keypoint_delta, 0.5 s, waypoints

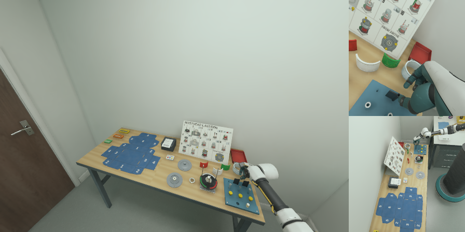R 434 695 499, -17 98 5, 29 0 96, 8, tips 15 30 124, 15 63 125, 6 43 74, -10 40 66, -22 38 59. Base. Head -12 27. Camera 1592, 0 45 89, 100 0 0

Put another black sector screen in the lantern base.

R499544501500501495503501503t500498500i500502500m500500500r500500500l500500499 B500500500
